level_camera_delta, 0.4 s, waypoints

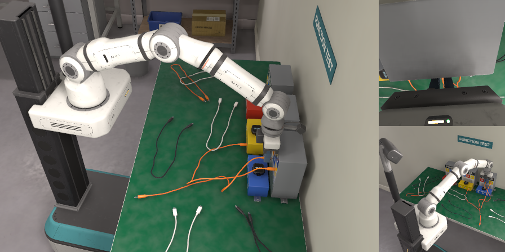R 257 965 889, 1 100 0, -9 0 -100, 9. Base. Camera 1090, 0 68 73, 100 0 0

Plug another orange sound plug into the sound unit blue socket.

R507500500500500499491 B500500500
